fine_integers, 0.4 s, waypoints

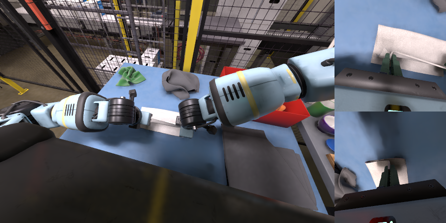R 439 -4 36, 30 0 -95, -95 -5 -30, 3. L 425 192 49, 45 -1 -89, 3 -100 2, 6. Base. Head 14 54. Camera 184 18 500, 56 14 -81, 25 -97 0
43924,-422,3629,-21045,20101,-3211,347,42520,19172,4858,30420,607,7191,610,0,0,0,2512,9509

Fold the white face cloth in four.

46212,-323,5992,-20990,20058,-3266,371,45488,19297,7113,30426,616,7198,728,0,11,0,2508,9509
